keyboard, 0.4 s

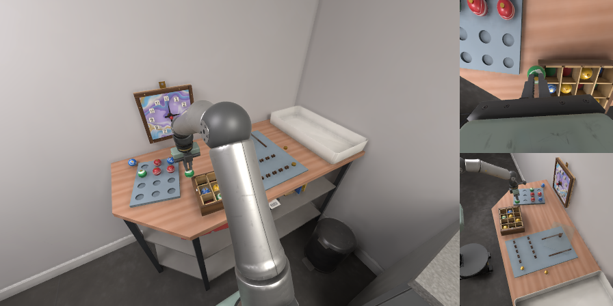R -190 560 600, -5 100 8, 89 0 45, 8. Camera 704, 0 62 78, 100 0 0

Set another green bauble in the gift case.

> d48 f16 s1 e3 x1
